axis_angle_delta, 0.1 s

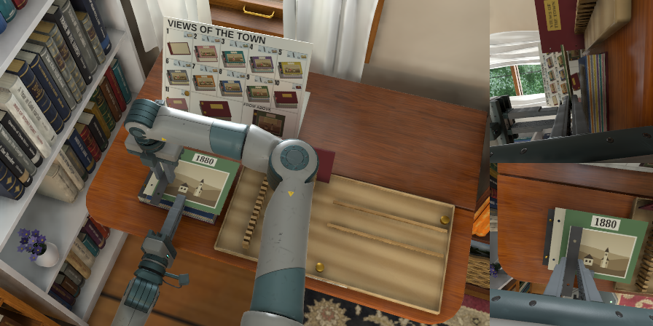R 664 -167 119, -1 0 -100, -61 -79 1, 23. L 605 -186 71, 80 -60 0, -3 -4 -100, 4. Base. Camera -27 -204 1305, 48 -12 -87, -32 -94 -4

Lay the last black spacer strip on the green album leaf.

right position: 1.0 2.0 -1.5; rotation: 0.30 -0.62 -0.72 0.7; gripper: 0.0
left position: 0.0 0.0 0.0; rotation: -0.87 -0.50 -0.01 0.3; gripper: 0.0
base: 0.0 0.0 0.0
